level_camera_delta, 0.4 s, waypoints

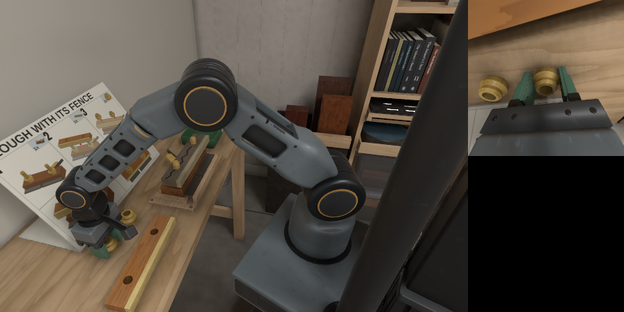R -325 567 422, 0 100 0, -25 0 -97, 43. Base. Camera 580, -1 59 81, 100 2 0

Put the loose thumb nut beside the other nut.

R500500500500500500533
